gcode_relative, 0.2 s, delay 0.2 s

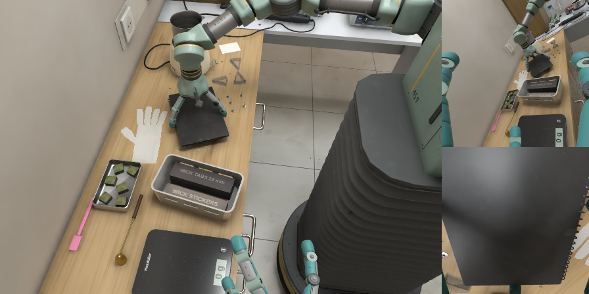R 636 -190 35, 0 0 -100, 99 -11 0, 142, tips 0 -96 137, 81 48 138, -76 44 142. L 416 363 326, 40 -91 -7, -91 -40 -10, 142, tips 0 82 147, 71 -41 147, -71 -41 147. Camera 448 533 836, 8 -59 -80, -99 -14 0

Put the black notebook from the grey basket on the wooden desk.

T1 G91 G1 X0.2 Y8.9 Z1.9 A-0.2 B0.0 C-1.0 S142.1
T1 M100 (thumb) 1.0 0.6 -0.1
T1 M100 (middle) -1.5 0.5 -1.0
